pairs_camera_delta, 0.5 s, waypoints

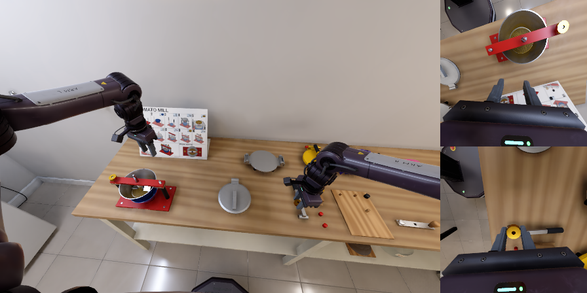R 324 232 648, 0 71 71, 2 -71 71, 28. L -303 19 665, 0 71 71, -90 -31 31, 42. Base. Head 4 45. Camera 737, 0 -71 -71

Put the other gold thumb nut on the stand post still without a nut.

R: position x=-134 y=-50 z=-5 rotation rx=-0.2 ry=-20.1 rz=-19.4 grip=-28 | L: position x=-1 y=+0 z=+0 | base forward=+0 left=+0 turn_left=+0.0
